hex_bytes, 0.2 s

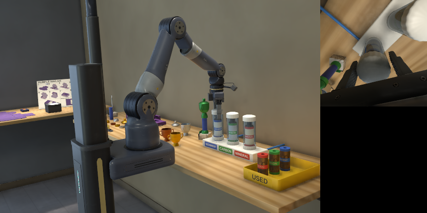R 270 337 1673, 0 100 0, 3 0 -100, 67. Base. Camera 503, -1 16 99, 100 5 0

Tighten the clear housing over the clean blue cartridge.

7FB7F97FF80681825364A800800800
